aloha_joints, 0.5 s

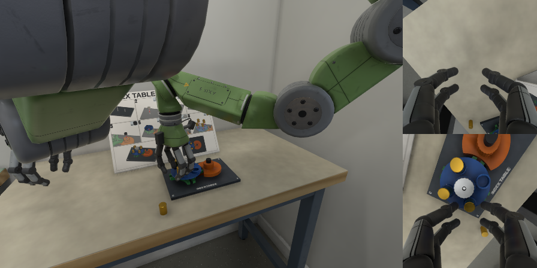R joints -33 -5 34 75 132 132 -32, 420 23 879, 0 0 -100, -96 -29 0, 40, tips 19 -28 147, 18 28 147, -18 27 146, -18 -28 146. L joints 15 8 39 57 132 132 -105, 542 322 922, 0 0 -100, 74 -67 0, 43, tips 18 30 146, 18 -30 146, -18 -30 146, -18 30 146. Torso joints 801. Base. Camera -24 217 1183, 78 -51 -37, -56 -83 -3
[0.264, 0.139, 0.689, 0.996, 2.304, 2.299, -1.839, 0.34, 0.018, 0.030, 0.146, 0.018, -0.030, 0.146, -0.018, -0.030, 0.146, -0.018, 0.030, 0.146, -0.572, -0.086, 0.593, 1.317, 2.306, 2.298, -0.559, 0.31, 0.019, -0.028, 0.147, 0.018, 0.028, 0.147, -0.018, 0.027, 0.146, -0.018, -0.028, 0.146, 0.801, 0.000, 0.000, 0.000]

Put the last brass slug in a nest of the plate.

[0.264, 0.139, 0.689, 0.996, 2.304, 2.299, -1.840, 0.35, 0.018, 0.030, 0.146, 0.018, -0.030, 0.147, -0.018, -0.030, 0.147, -0.018, 0.030, 0.147, -0.698, -0.139, 0.672, 1.329, 2.260, 2.357, -0.766, 0.32, 0.019, -0.027, 0.147, 0.018, 0.029, 0.147, -0.018, 0.028, 0.146, -0.018, -0.028, 0.146, 0.801, 0.000, 0.000, 0.000]
